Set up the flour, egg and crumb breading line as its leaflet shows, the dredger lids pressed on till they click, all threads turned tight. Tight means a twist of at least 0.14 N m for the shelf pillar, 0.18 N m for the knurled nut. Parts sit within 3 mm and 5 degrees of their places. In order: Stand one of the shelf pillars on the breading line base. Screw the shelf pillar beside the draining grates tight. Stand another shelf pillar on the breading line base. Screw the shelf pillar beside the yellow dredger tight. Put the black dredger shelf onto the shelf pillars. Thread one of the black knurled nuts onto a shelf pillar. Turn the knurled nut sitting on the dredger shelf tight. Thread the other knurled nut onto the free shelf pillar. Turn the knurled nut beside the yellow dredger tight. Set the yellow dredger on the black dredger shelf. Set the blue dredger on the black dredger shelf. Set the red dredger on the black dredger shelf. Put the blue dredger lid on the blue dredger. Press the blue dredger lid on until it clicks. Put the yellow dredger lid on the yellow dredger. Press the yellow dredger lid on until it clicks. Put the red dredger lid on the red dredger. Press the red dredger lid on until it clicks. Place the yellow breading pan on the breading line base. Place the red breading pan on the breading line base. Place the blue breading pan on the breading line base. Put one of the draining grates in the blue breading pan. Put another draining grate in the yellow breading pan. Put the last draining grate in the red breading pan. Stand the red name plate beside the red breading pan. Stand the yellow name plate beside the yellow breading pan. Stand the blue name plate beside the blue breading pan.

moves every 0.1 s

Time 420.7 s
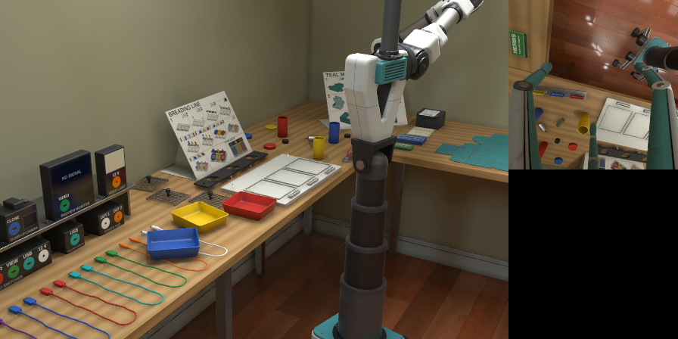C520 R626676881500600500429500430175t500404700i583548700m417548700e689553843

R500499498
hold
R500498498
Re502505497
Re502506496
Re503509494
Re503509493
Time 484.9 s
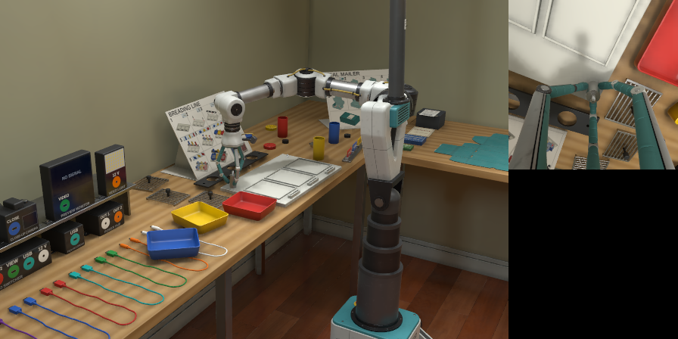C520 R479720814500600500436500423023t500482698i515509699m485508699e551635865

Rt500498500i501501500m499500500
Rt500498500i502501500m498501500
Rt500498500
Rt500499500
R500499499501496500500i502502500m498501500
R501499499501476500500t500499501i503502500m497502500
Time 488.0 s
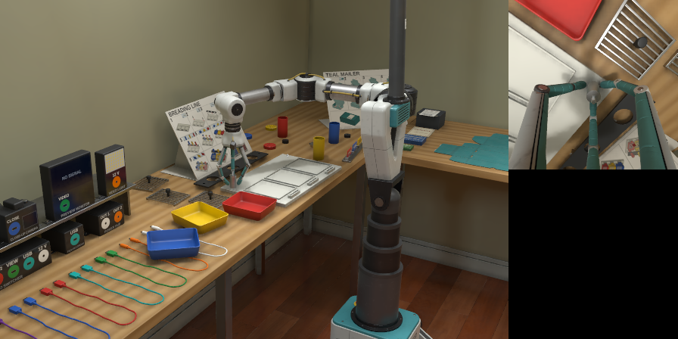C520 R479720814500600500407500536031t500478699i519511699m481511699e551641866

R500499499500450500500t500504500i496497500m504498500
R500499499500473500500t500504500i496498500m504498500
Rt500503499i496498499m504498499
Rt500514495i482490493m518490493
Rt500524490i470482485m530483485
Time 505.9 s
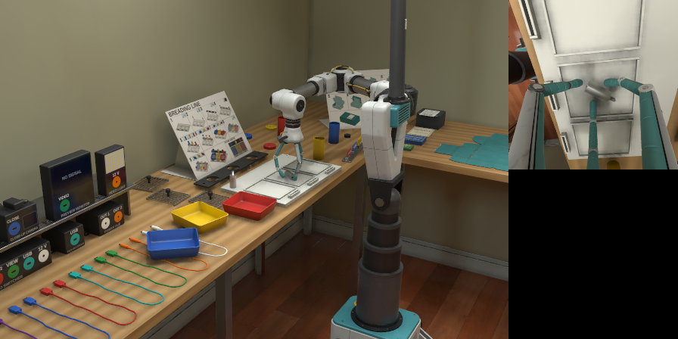C520 R536722836500600499462501593050t500469699i527516699m473515699e591641905

R499497502492500497500
R497495505486500494500
R496494508481500492500
R496493509477500491500
R495494509475501491500t500502500i498499500m502499500
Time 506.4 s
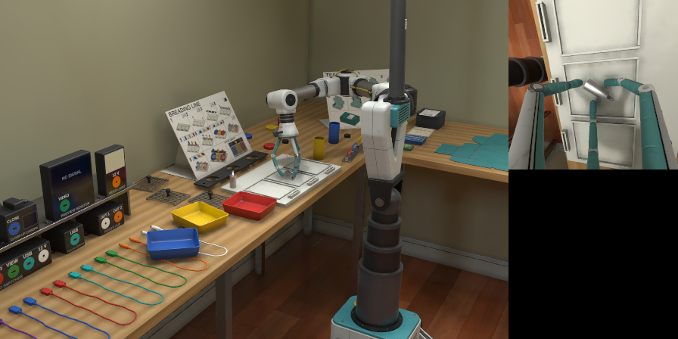C520 R536720837510597476463526589049t500469699i527516699m473515699e598646908

R495497509475501490500t500504500i496498500m504498500
R495500509475500490500t500499500i500500501m501500500
R495504508475500490500t500508498i490494497m510494497e506526499
R496507508475500491500t500502500i498499500m501499500e503527497
R496508507477500491500t500506499i491495498m508495498
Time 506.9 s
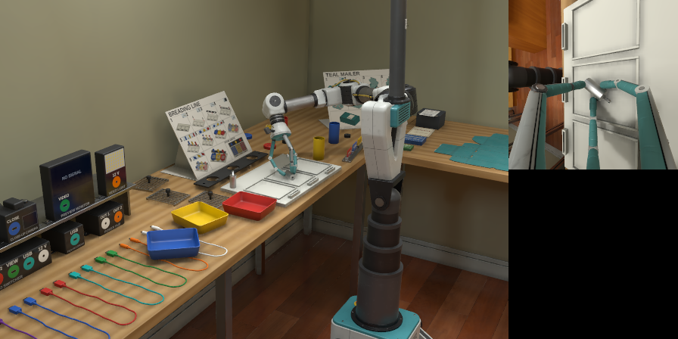C520 R534720839523579443470561573035t500475698i520512698m480511698e602656909

R497508506479500492500t500498502i503502502m497502502
R497506504484500494500m497502501
R499504502489500496500t500500501i502502501m497502501
R500502500494500498500t500506500
hold
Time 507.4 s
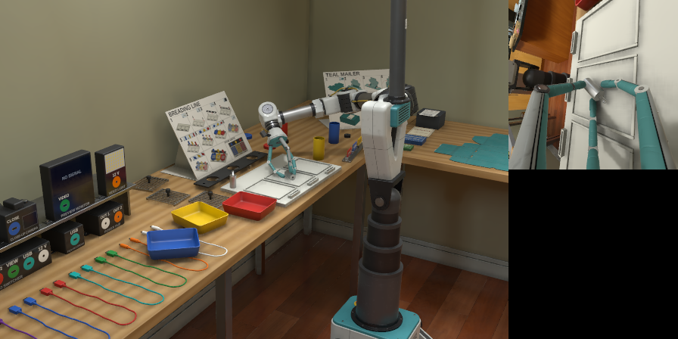C520 R534722840529565429475576560034t500478700i521512699m478512699e601664907

R500500499t500506500
Rt500507498i490494498m510495498
hold
Rt500507498i491495498m509495498
Rt500508498i492496498m509496498
Rt500509497i490495497m510495497
Rt500510497i489494497m511494497
Rt500511497i488494496m513493496
Rt500511497i486493495m514492495
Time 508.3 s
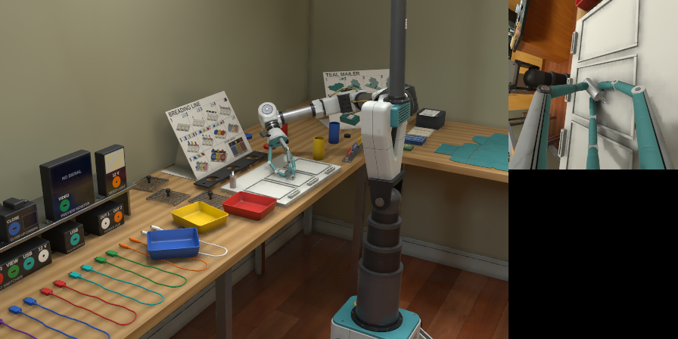C520 R534722840529564429475577559024t500483699i516509699m483509699e601665907

Rt500512496i485492494m516492494
Rt500513496i483491494m517491494
Rt500514495i482491493m519490493
R501492499t500515495i481490492m520490492
R501479498502500500500t500516495i479490492m521489492
R501471497506500502500i478489491m523488491
R502472495514500505500t500512497i477489491m524488491
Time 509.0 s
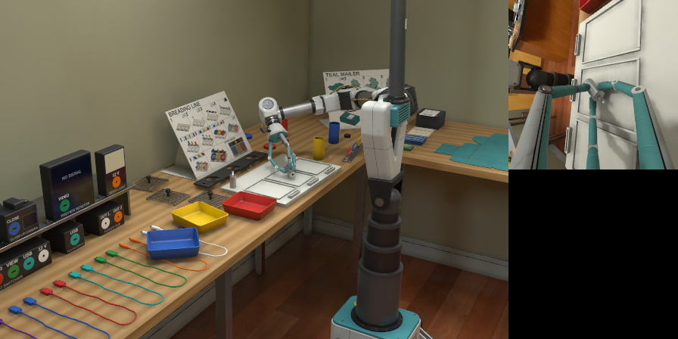C520 R534716840528567431475574562021t500487697i515508699m483509698e601662907

R502481493520500508500t500510497i479490492m521490492
R503489492524500510500t500509498i481491493m520491493
R503495491525500510500t500507498i482492494m518492494e500469504
R503497491526500511500t500506498i484493494m517493494
R503498491526500510500t500505498i485495495m516494495
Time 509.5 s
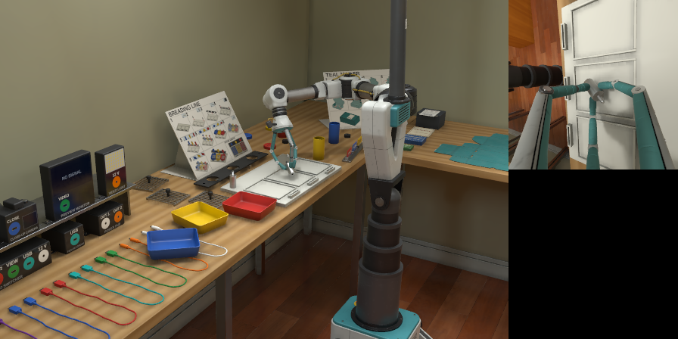C520 R534714839518588456467548581021t500486698i516509699m483509699e601650909

R503498491526500511500i486495495m514495495
R503499491526500510500t500504499
R503500491526500511500t500506498i484494494m517494494
R504500491527500510500t500507498i482494494m518493494
R504501490527500511500m519493494
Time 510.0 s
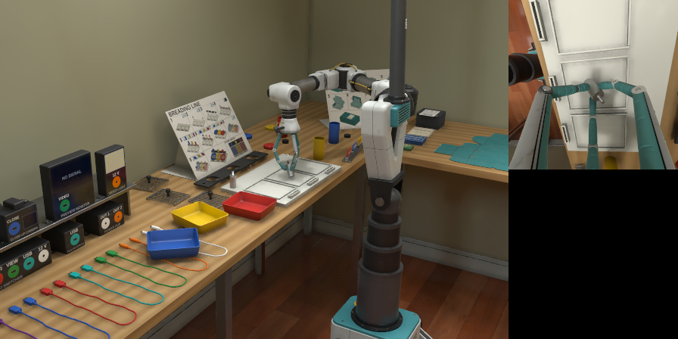C520 R534715839503600492462509592022t500486698i515509699m483509698e595639907

R503501490527500510500
R503502490526500510500m518494494
R503502491525500510500t500506498m518495494
R504502492523500509500i483494494
R503502493519500508500t500506499e467484472
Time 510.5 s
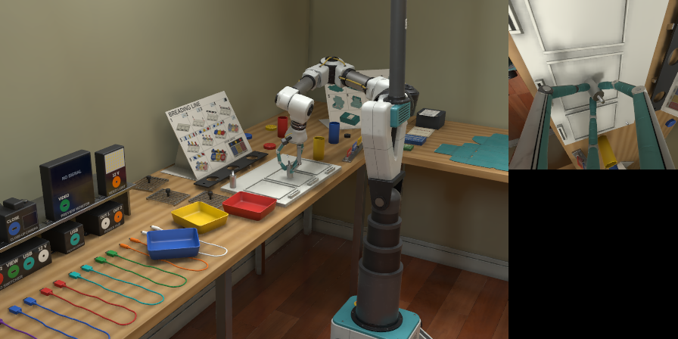C520 R535716838488595529464469588022t500486698i515509699m483509698e578629896

R502501494515500506500i482494494m519494494e474488478
R501501496510500504500i481494493
R501502498t500505498i483495494m517495494
R501504499t500503499i485496495m515496495
R501504499t500502500i487497496m514497496
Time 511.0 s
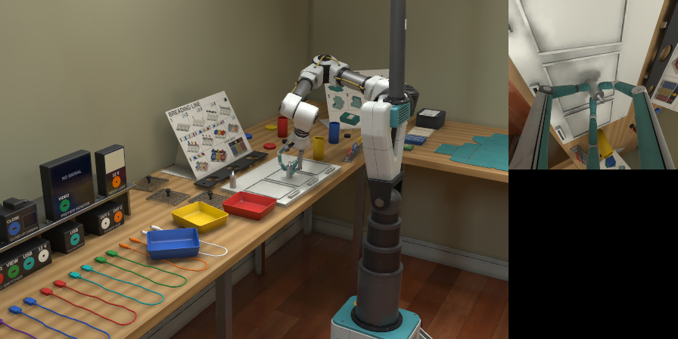C520 R535717838483589542466455583022t500485698i515509699m483509698e570627889

R501503498t500501500i493498498m507498498
Rt500501500i500499500m500499500
Rt500499500i501500500m499500500
Rt500498500i501500500m499501500
Rt500497500i501501500m499501500
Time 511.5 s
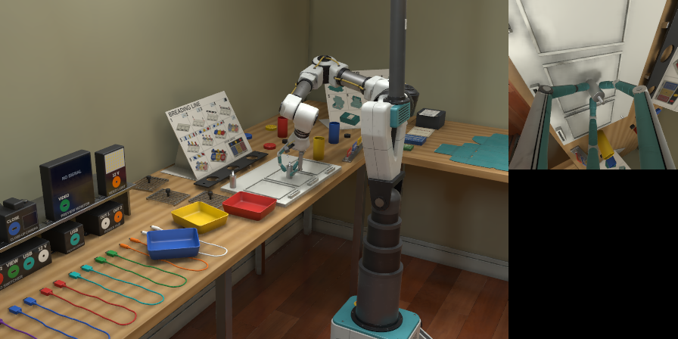C520 R535718838483589542466455583026t500484699i517510699m481511699e570627889

Rt500497500i502501500m498501500
Rt500490500i507504500m494504500
Rt500490500
Rm497502500
Rt500497501
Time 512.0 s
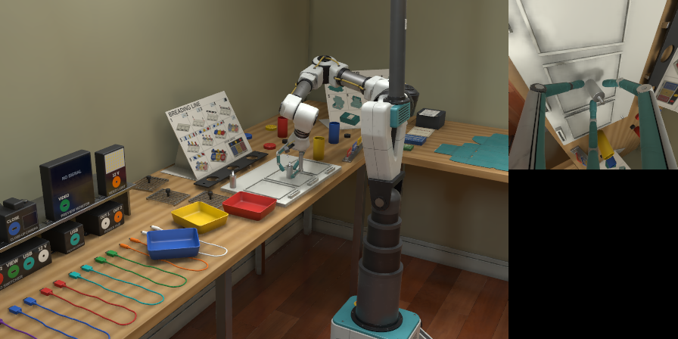C520 R535718838483589542466455583043t500473699i524514699m475514699e570627889

R500499500498500499500
R499499501493500497500m500500501
R499499503486500495500
R498500505480500492500
R498501507477500491500
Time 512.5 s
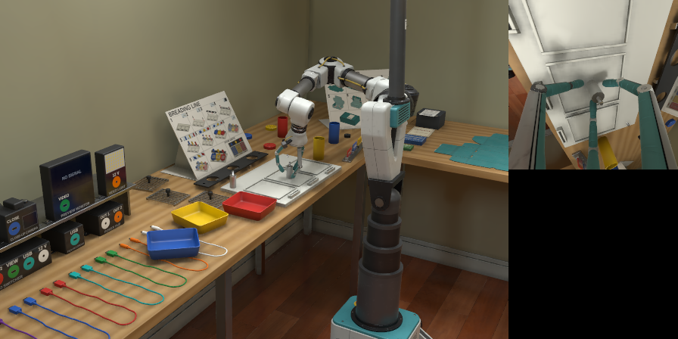C520 R535719838489596527464471589044t500472700i524514699m475514700e577629895

R497502507476500491500
R498502505478500492500
R498501503483500494500
R499500501489500496500t500506500i496498501m506497500
R499500500t500511500i491495501m510494500
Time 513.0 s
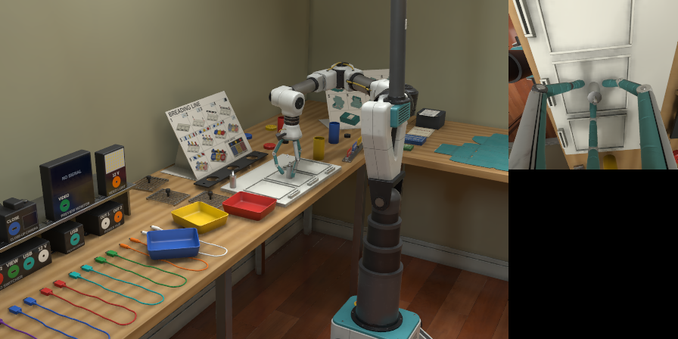C520 R535720838499600502462498593042t500473700i524514699m476514700e591637905

R500499499498500499500t500502499i499499500m502499499
Rt500510497i488493496m513493496
Rt500521493i475485490m526485490
Rt500532488i463478482m538478482
Rt500529488i462479481m538479480
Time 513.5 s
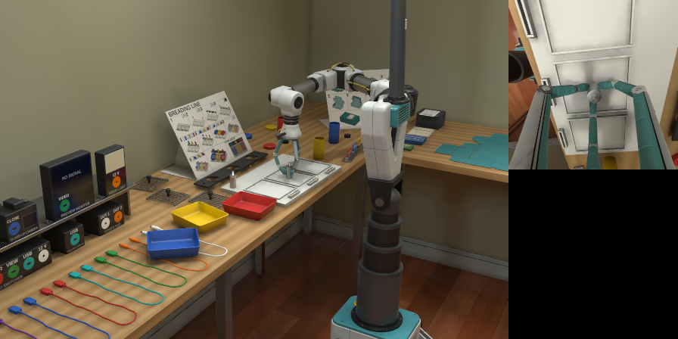C520 R534720838500600500462500593019t500486697i516508698m486508698e592638905

Rt500525490i464481483m535480482
Rt500522492i467482485m533481484
Ri468483485m532482485
Rt500521492m531483485
R500499499i469484486
Rt500520493
Rm531483486
R500497499
R501487501500499500500
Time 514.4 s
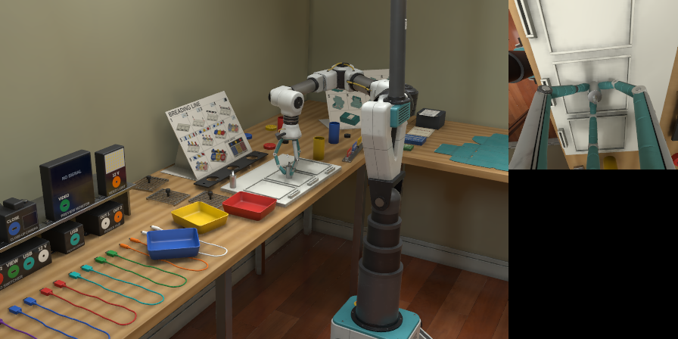C520 R534720839500600500462500593020t500486697i516508698m486508698e592638905

R501476506500497500500
R501473523500491500500t500519494i469485487m530484486
R502478542500484501500
R502488561501478501500
R504496570501475501500t500518494i471486488m529486487e549501517
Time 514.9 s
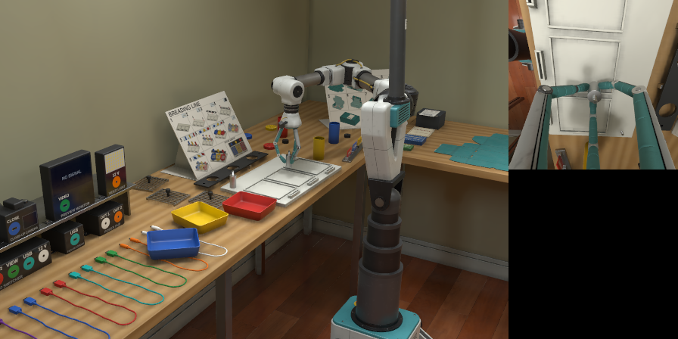C520 R535712853499600500446499584020t500486698i515509698m486508698e601635909

R503500573501474500500t500517494i472487488m528486488e548502515
R503501574501473500500t500516494i473488489m527487488
R503501574501473500500t500516495m526487489
R503502573501473501500t500515495i474488490
R503502567501475501500i473488489
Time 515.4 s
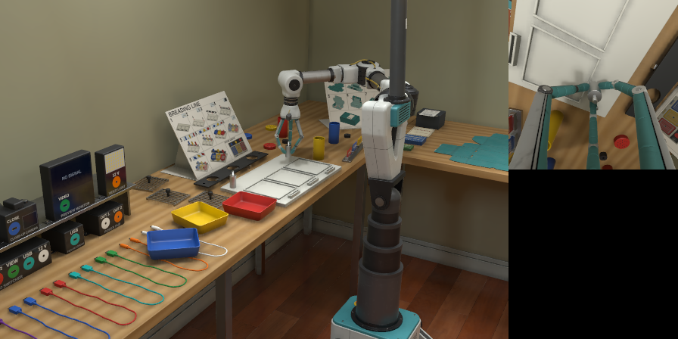C520 R536713885498600500418499558020t500486697i516509698m486508698e619637914

R503501559502478501500i474488489m526488489
R502500545502482501500i473488489
R501499531502487500500
R501499517
R500499507501497500500
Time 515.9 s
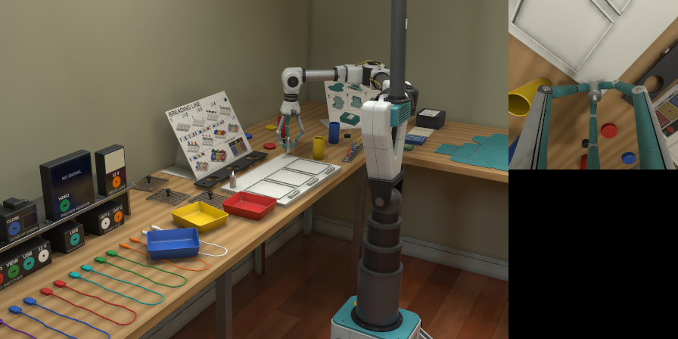C520 R536714901498600501408498539020t500486697i516509698m486509698e625638915

hold
hold
R500498498
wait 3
Rt500514495i473489489m526489489
hold
hold
R500499498i472489489m527488489
R500502498499500500500
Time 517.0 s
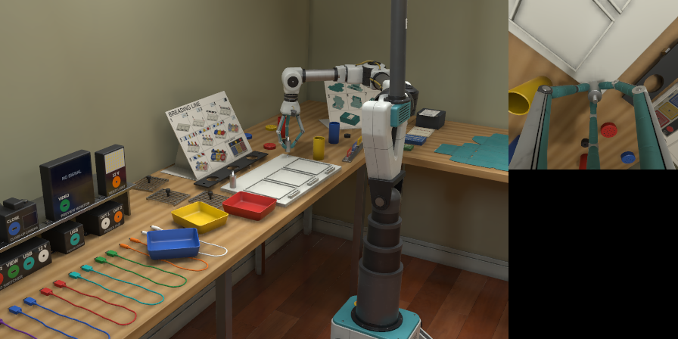C520 R536714901498600501408497539020t500486697i515509698m486509698e625638915

R500504498
R500505498498500500500
R500505498
R501505498
R501504499
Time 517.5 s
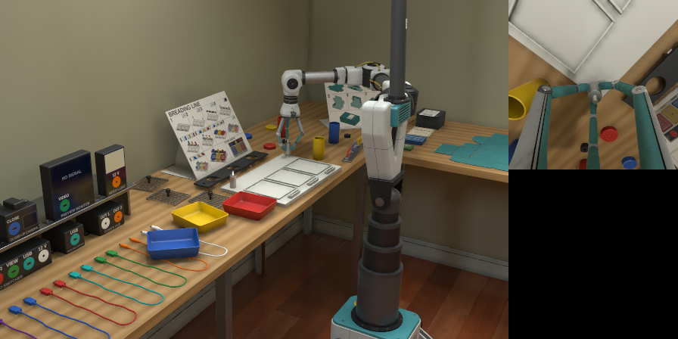C520 R536716901498600499408498539020t500486697i515509698m486509699e625639916

R501504499
R500504499
R500505499
R500505498t500514496i473489489m527489489
R500504498
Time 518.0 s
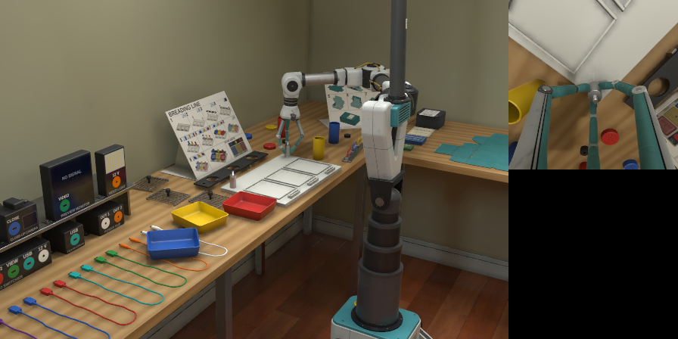C520 R536719901498600499408498539020t500486697i515509698m486509698e625640916

R500503498
R500498499t500513496i474490490m527490489
R500498499
hold
hold
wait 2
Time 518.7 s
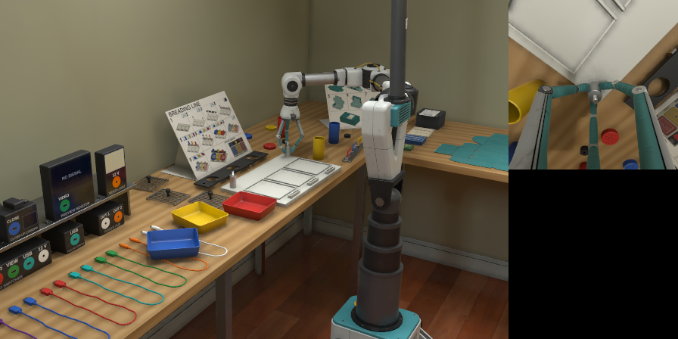C520 R536719901498600499408498539020t500486698i515510698m486509699e625640916

R500499498500523500500
R500500498499547500500t500512497i475491491m525490490
R500500497499566500500t500511497i475492491m525490490
R500500497498571499500m524490490e500500500
R499500497498573499500t500510497i476493491m523491491
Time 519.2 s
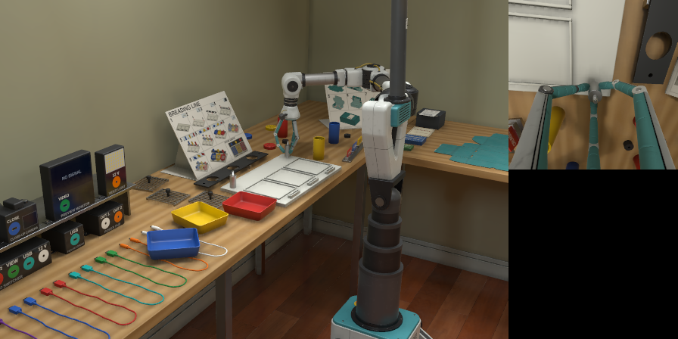C520 R536719901498600499447499585020t500486698i516510699m486510698e625641916

R499500498498573499500t500509497i477493492m522491491
R499500498499573500500t500508497
R499500498499573500500t500508498i478494493m521492492
R499500499499573499500i478494492e500499500
R499500499498573499500t500509497i477493491m522491491
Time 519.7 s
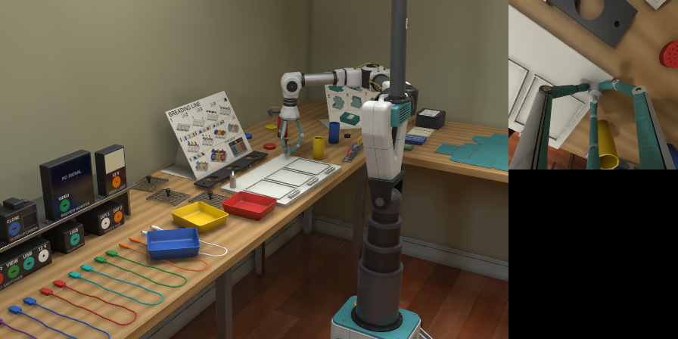C520 R535719901498600499557502582021t500486698i516510699m486510698e624641915

R499500499498573499500
R500500499498574500500t500508498i478494493m521491492
R500500500499574500500
R500500500499573499500t500509497i476493492m524490491e500499500
R500500500498573499500t500509497i477494492m522491491
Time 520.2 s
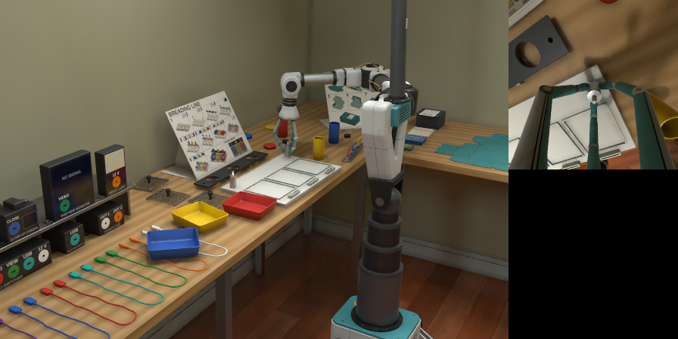C520 R535719901498600499600502491021t500486698i516510698m486510698e624641915

R501500500498573499500t500508497i478494492m521492492
R501500500498573500500
R501500500498573499500e501500500
R501500499498573499500t500510497i475492491m524490490
R502500499498574499500t500511496i473492490m525489489
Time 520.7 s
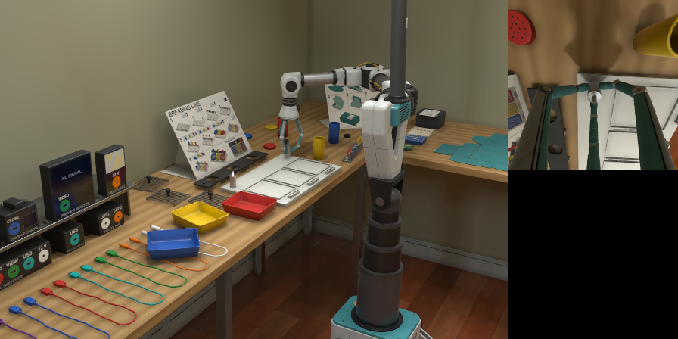C520 R535719902498600499551500414021t500486698i516510698m486510698e624640915

R502500499499574499500t500512496m526488489
R502500499499573499500e504500501
R502500498499573499500i472491490
R502500498498573500500
R502500498498573500500i474491490m526489489
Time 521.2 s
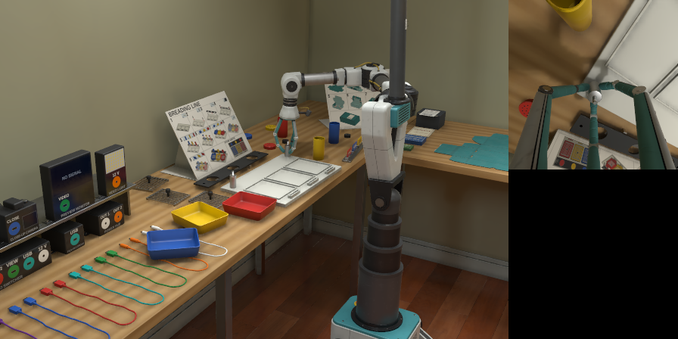C520 R535719902498600499441498419020t500486698i515510698m486509698e625640916

R502500498498569500500t500509497i480493493m520492492e503499500
R501500498499550500500t500503499i493498498m507497498
Rt500499500i500501500m499500500
R500500498500510500500t500498500i500501500m499500500
Rt500498500i501501500m499501500
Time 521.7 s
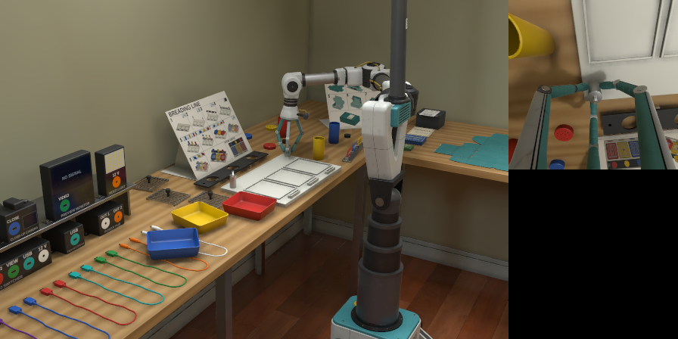C520 R536719902497600499408497462024t500484698i517511698m484510699e625639916

Rt500498500i501501500m498501500
Rt500498500i502501500
Rt500498500m498501500
R501498498500496500500t500496501m498501500
R500498498501476499500t500496501m498501500
R499498497502452498500t500496501i501500501m498500501
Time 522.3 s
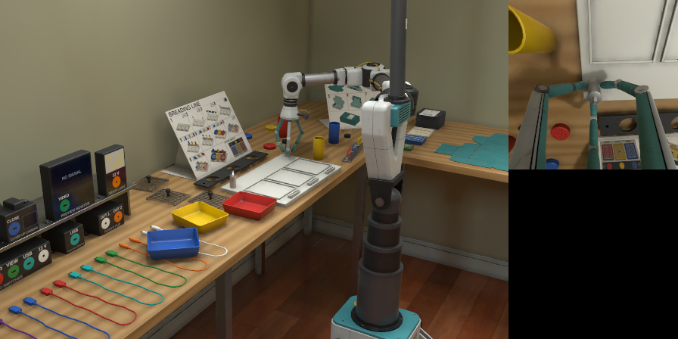C520 R536719902498600499413498450032t500478699i519512699m481512699e625639915

R498498497502434498500
R498499497501427499500i501500501
R499498498501425499500e500500500
R500498499501425500500
R500498499501425500500
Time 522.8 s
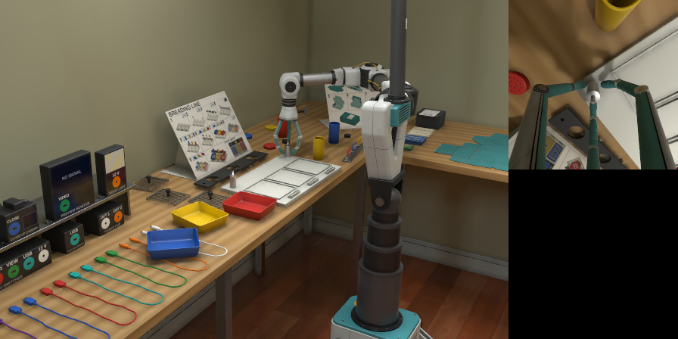C520 R535719901500600500489500401034t500477699i520512700m480512700e623640915

R500499498500425500500
R501499498500425500500e500500500
R501499499500424500500
R501499499501424500500
R500498499501424500500
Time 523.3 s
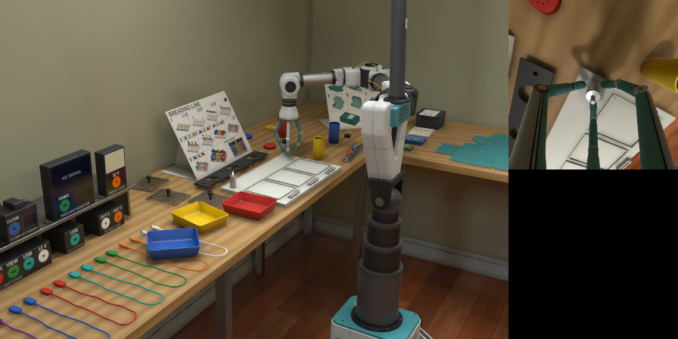C520 R535719901500600500589500454034t500477699i520512700m480512700e623640915

R500499498500425500500
R500499498500425500500e500500500
R501499498500425500500
R501498499500425500500
R500498499500424500500
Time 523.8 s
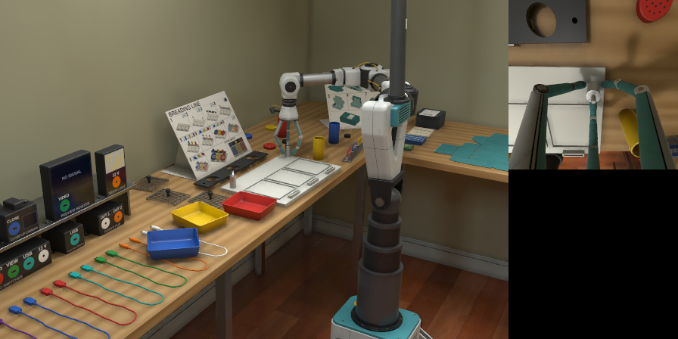C520 R535719901500600500582500557034t500477699i520512700m480512700e623640915

R500499499500424500500
R500499499500424500500e501500500
R500499498500425500500
R500498498500425500500
R501499498500425500500
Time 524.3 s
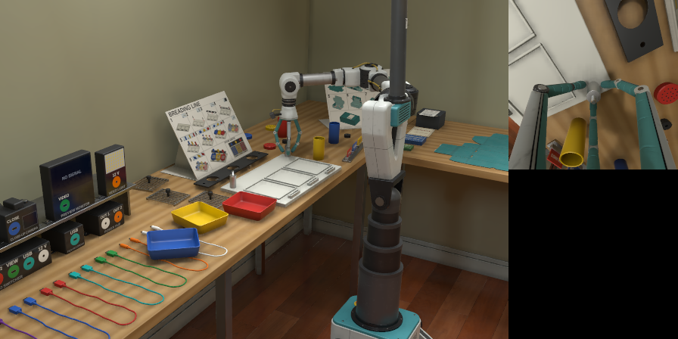C520 R535719901500600500488500599034t500477699i520512700m480512700e623640915

R501499499500425500500
R501499499500425500500t500502501i497498500m503498500e501500500
R500498499500424500500t500504501i496497500m505497500
R500498498500428500500t500504500i496497500
R500499498500449500500i498498499m502499499
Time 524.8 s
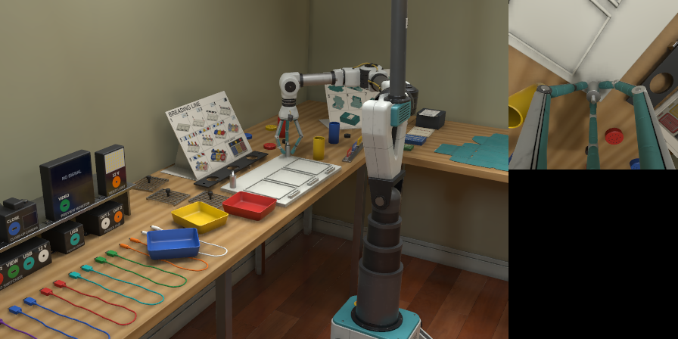C520 R535719901500600500407500537026t500481700i517510700m483509700e623640915

R500499499500472500500t500508498i491494497m510495497
Rt500514495i483490493m518490493
Rt500519493i475486489m526486489
Rt500511496i483490494m517492494
R500498498
Rt500511496i483489493m518491493
Rt500512496i482489493m519491493
R500497498t500513496
Rt500514496i481488492m521491492
Ri480488492
Rt500514495
hold
Rt500513495i481488492
hold
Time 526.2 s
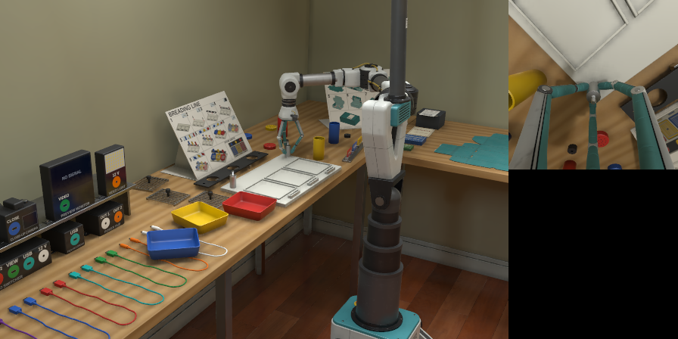C520 R535719901500600500403500523020t500484698i514509699m485507699e623641915

R500497498500513501500
R500497497500536501500t500514495i480487491m522491491
R500497497500558500500t500515495i478487491m523490491e500498500
R500497497500570500500t500516495m523489491
R499497497500575500500i477488490m523488490
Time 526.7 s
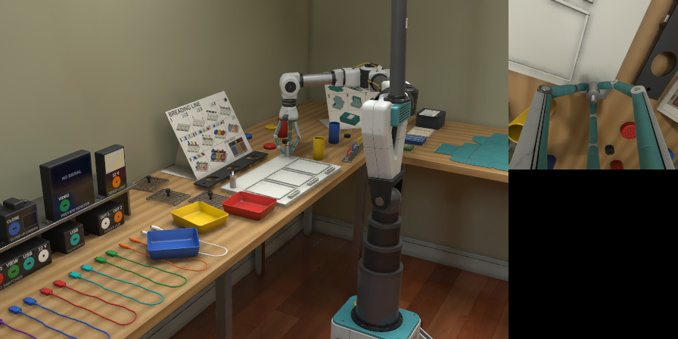C520 R535719901500600500435500576020t500484698i515508699m486508699e623640915

R499498497500576500500
R499498498500576500500
R499497498500576500500e499499500
R499497498500576500500t500514495i478488491m522489491
R499497498500576500500
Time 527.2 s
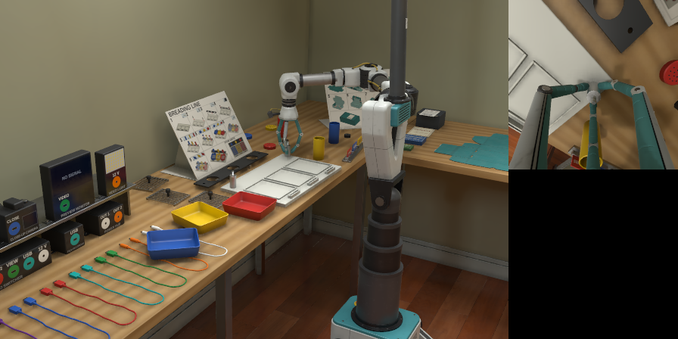C520 R535719901500600500527500596020t500484698i515508699m486508699e623640915

R500497498500576500500
R500497499500576500500e501499500
R500497499500576500500
R500497499500575500500
R500498499501575500500
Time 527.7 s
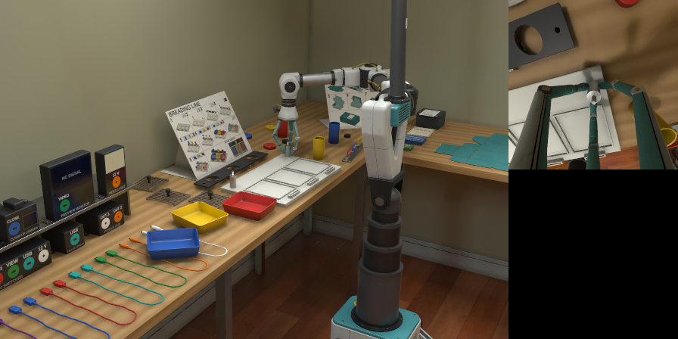C520 R535719901500600500599500510020t500484698i515508699m486509699e623640915

R500498499501576500500t500513496i477489491m521488491e500499500
R500497498500576500500
R501497498500576501500
R501497499500575501500
R501498498500575500500i478490491m520488492e501499500
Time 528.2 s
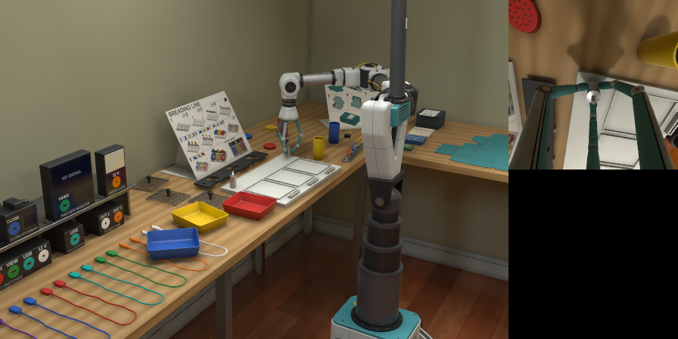C520 R535719901500600500564500423020t500484698i515508699m486508699e623640915

R501498498500575500500
R501497498500576500500
R501497498500576500500t500513496i478491491m520490492
R501497498500576500500
R500498498500575500500e500498500
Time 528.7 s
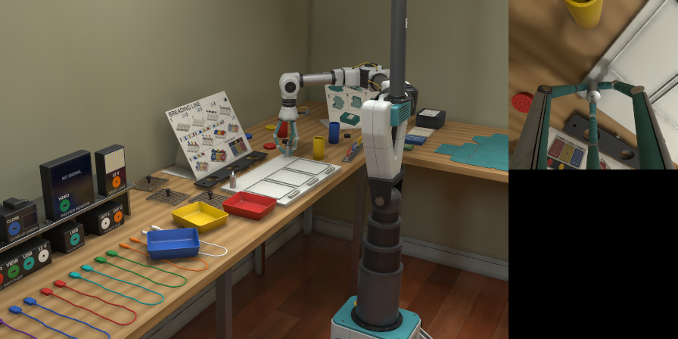C520 R535719901500600500461500408020t500484698i515508699m486508699e623640915

R500498498500575500500
R500497498500562500500t500506498i489495496m510495496
R500497498500540500500t500501500i500500501m501500500
Rt500499500i501501500m499501500
Rt500499500i501501500m499501500
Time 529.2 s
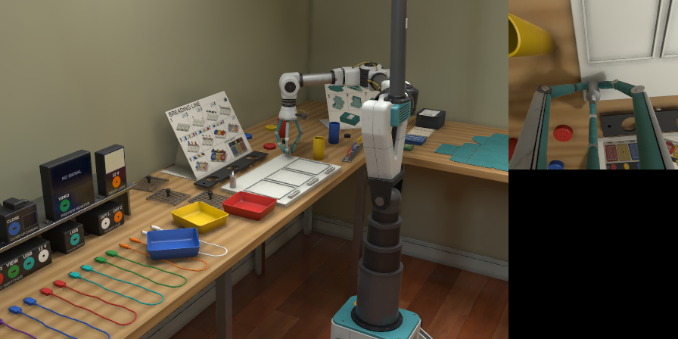C520 R535719901500600500408500461024t500482699i516509700m484509699e623639915

Rt500498499i501501499m499501499
Rt500498500i502501500m498501500
Rt500497500i503502500m498501500
Rt500498500m497502500
R501499499500487500500t500498500
R501499498500464500500i501501500
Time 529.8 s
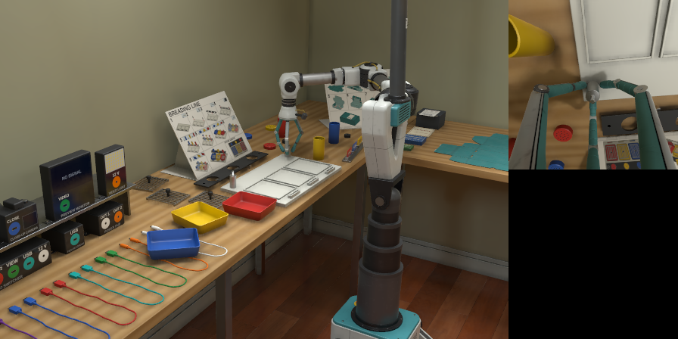C520 R535719901500600500409500460032t500478699i519511699m480511699e623639915

R500499498500442500500t500499501m499501501
R500498498500430500500t500499501
R500498499500426500500e500500500
R501499499500425500500i501500500
R501499499500424500500
